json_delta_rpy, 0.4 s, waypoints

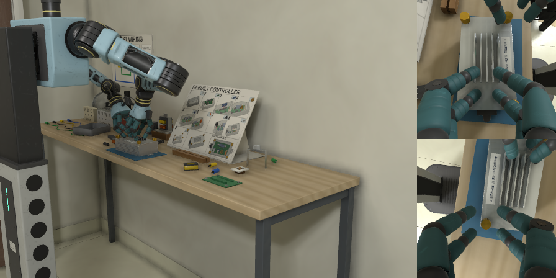R 340 -70 89, -1 30 -95, 99 12 3, 27, tips 18 -22 131, 19 22 131, -19 23 131, -19 -23 131. L 379 48 78, 0 -57 -82, -100 1 -1, 16, tips 18 16 131, 19 -16 131, -19 -15 131, -19 17 131. Base. Camera -717 -1578 461, 68 70 -21, 72 -69 -1

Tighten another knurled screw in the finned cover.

{"right": {"position": {"x": 1.7, "y": -7.3, "z": -1.7}, "rotation": {"roll": -18.6, "pitch": -1.5, "yaw": 58.0}, "thumb": {"thumb_x": 0.0, "thumb_y": -0.3, "thumb_z": -0.6}, "index": {"index_x": 0.0, "index_y": 0.7, "index_z": 0.0}, "middle": {"middle_x": 0.0, "middle_y": -0.3, "middle_z": -0.1}}, "left": {"position": {"x": -1.4, "y": 0.4, "z": -10.3}, "rotation": {"roll": -0.3, "pitch": 0.0, "yaw": 0.0}, "thumb": {"thumb_x": 0.0, "thumb_y": 0.2, "thumb_z": 0.4}, "index": {"index_x": 0.0, "index_y": 0.1, "index_z": 0.0}, "middle": {"middle_x": 0.0, "middle_y": -1.0, "middle_z": 0.0}, "ring": {"ring_x": 0.0, "ring_y": 9.1, "ring_z": 3.0}}, "base": {"forward": -0.1, "left": -0.1, "turn_left": 0.0}}
